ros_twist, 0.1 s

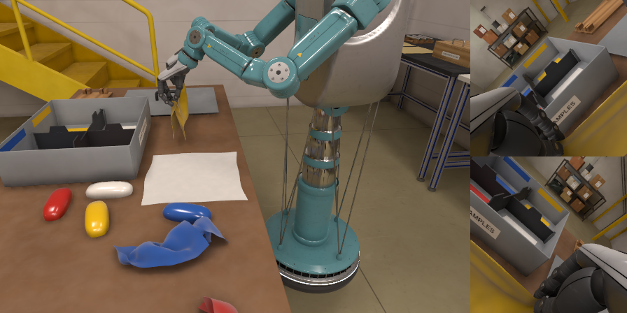R 560 -123 154, -1 0 -100, 100 -8 -1, 0, tips 14 39 125, 22 50 126, 4 48 126. L 574 74 154, 0 0 -100, -100 8 0, 0, tips 15 -40 125, 24 -50 125, 4 -49 125. Base. Camera 503 1126 510, -11 -87 -48, -99 13 0

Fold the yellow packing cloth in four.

right_twist: {linear: {x: 0.062, y: 0.004, z: 0.021}, angular: {x: 0.00, y: 0.00, z: 0.00}}
right_gripper: {position: 0.000}
right_thumb: {thumb_x: 0.000, thumb_y: 0.000, thumb_z: 0.000}
right_index: {index_x: 0.000, index_y: 0.000, index_z: 0.000}
right_middle: {middle_x: 0.000, middle_y: 0.000, middle_z: 0.000}
left_twist: {linear: {x: 0.050, y: 0.011, z: 0.028}, angular: {x: 0.01, y: 0.05, z: 0.07}}
left_gripper: {position: 0.000}
left_thumb: {thumb_x: 0.000, thumb_y: 0.000, thumb_z: 0.000}
left_index: {index_x: 0.000, index_y: 0.000, index_z: 0.000}
left_middle: {middle_x: 0.000, middle_y: 0.000, middle_z: 0.000}
cmd_vel: {linear: {x: 0.000, y: 0.000}, angular: {z: 0.00}}
